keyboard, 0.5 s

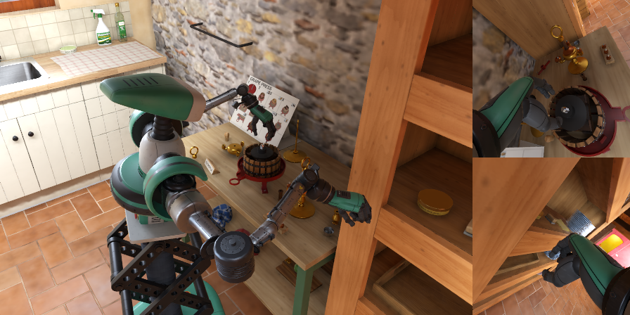R 369 829 916, 41 91 -9, 89 -42 -18, 18, tips 15 24 124, 15 70 126, 6 43 74, -10 40 66, -21 39 60. L 114 909 1578, 2 100 1, -87 2 49, 52, tips 15 -13 125, 24 -80 125, 6 -80 126, -10 -40 66, -21 -39 60. Base. Camera 1889, 0 55 84, 100 1 0

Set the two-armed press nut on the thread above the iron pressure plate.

R> x1 B 21 -7 -4.8
